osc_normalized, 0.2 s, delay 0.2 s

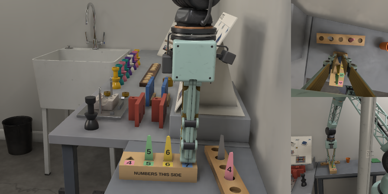R 664 323 64, 0 0 -100, 6 -100 0, 26. Camera 664 -353 375, -13 95 -28, 99 14 1

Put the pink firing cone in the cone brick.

[0.028, -0.012, 0.212, 0.003, -0.008, -0.077, 0.70]
